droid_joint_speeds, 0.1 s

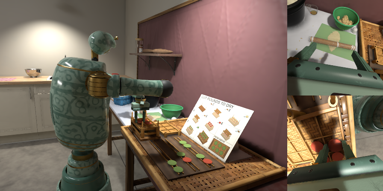R joints 96 8 -101 107 -125 97 160, 368 22 133, -1 -2 -100, -100 0 1, 42. L joints 39 98 -52 135 39 -50 -90, 461 403 203, 77 4 -64, 5 -100 -1, 110. Torso joints 290. Base. Camera -45 -1102 563, 35 91 -21, 93 -35 3

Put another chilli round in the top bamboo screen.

[0.00, 0.00, 0.00, 0.00, 0.00, 0.00, 0.00, 0.62, 0.00, 0.00, 0.00, 0.00, 0.00, 0.00, 0.00, 0.00, 0.000, 0.000, 0.000, 0.00]
